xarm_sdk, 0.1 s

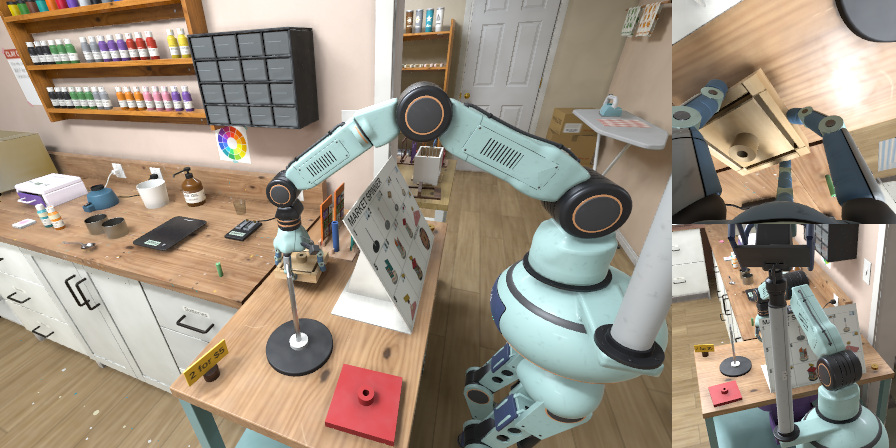R 613 119 63, 0 1 -100, 81 59 0, 95, tips 0 -75 146, 8 7 146, -68 42 147. Base. Camera 239 721 603, 33 -81 -49, -93 -35 -5
arm.set_servo_cartesian([613.3, 118.8, 62.7, 179.7, -0.3, 126.0])
arm.set_gripper_position(567)
arm.move_thumb(0.0, -75.1, 145.6)
arm.move_index(8.3, 7.0, 146.2)
arm.move_middle(-68.4, 41.9, 146.6)
base.move(0.0, 0.0, 0.0)

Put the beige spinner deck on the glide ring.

arm.set_servo_cartesian([604.7, 137.6, 109.7, 179.9, -0.3, 125.1])
arm.set_gripper_position(476)
arm.move_thumb(0.0, -57.2, 148.6)
arm.move_index(-6.7, -4.1, 136.1)
arm.move_middle(-48.4, 28.9, 151.6)
